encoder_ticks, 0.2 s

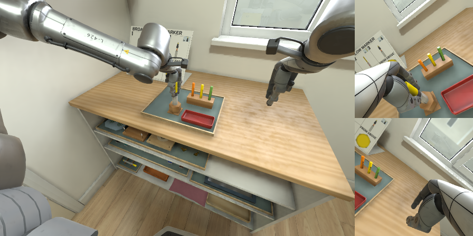R joints 95 68 -60 116 -102 95 -104, 541 -170 182, 0 0 -100, 99 -16 0, 10, tips 15 31 134, 17 69 135, 7 47 80, -11 43 71. L joints 116 67 -109 128 67 -57 89, 613 151 112, -1 0 -100, -100 8 1, 12, tips 16 -36 134, 26 -64 136, 6 -64 135, -11 -46 60. Torso joints 471. Base. Camera 135 21 416, 72 18 -68, 24 -97 0
3131,2827,1364,3364,892,3123,865,10,15,31,134,17,69,135,7,47,80,-11,43,71,3364,2814,811,3509,2815,1401,3062,12,16,-36,134,26,-64,136,6,-64,135,-11,-46,60,471,0,0,2048

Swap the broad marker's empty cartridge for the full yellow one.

3132,2827,1364,3363,893,3123,864,10,15,31,134,16,69,135,6,47,80,-11,43,72,3400,2718,810,3487,2891,1193,3381,0,17,-52,128,24,-56,133,6,-57,131,-11,-45,61,470,0,0,2048
